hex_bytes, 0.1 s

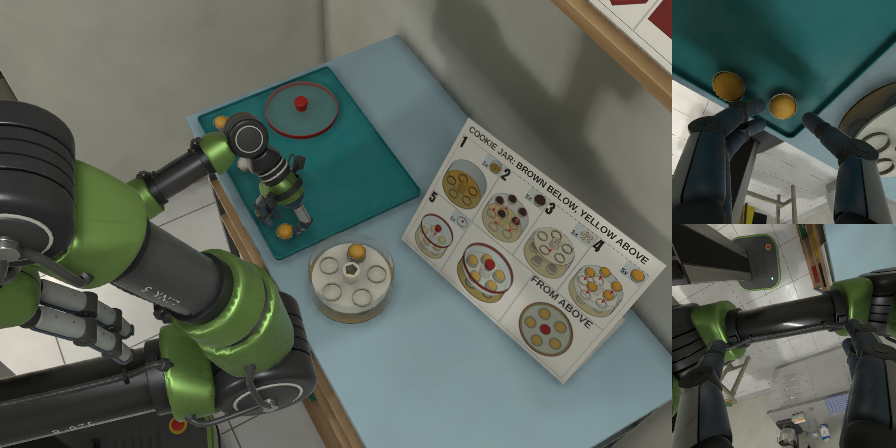R -266 541 222, 0 100 0, 99 0 17, 126, tips 0 -75 146, 12 74 147, -12 74 147. L -124 1167 756, -3 100 -4, 86 0 -51, 39, tips 0 29 145, 12 -28 147, -12 -27 146. Base. Camera 2037, -1 84 54, 100 2 0

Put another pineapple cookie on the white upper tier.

80080080080080080000080080080080080080080080080080580084A800800800AF9800800800800800800800800800800800800
